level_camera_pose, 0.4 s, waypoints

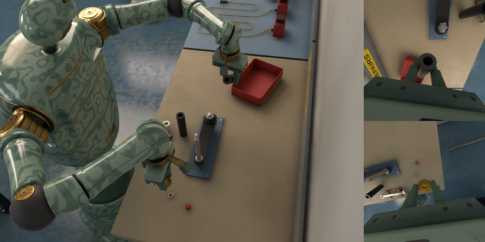R -140 875 478, 1 100 0, -28 0 -96, 33. L 78 919 896, 4 100 6, -86 0 50, 31. Base. Camera 1955, -8 78 61, 99 11 0
R465719370501600500472500404033 L520730474504600506414500550031 B500500500

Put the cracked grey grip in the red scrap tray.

R465719370501600500472500404023 L537745504532584543420499560022
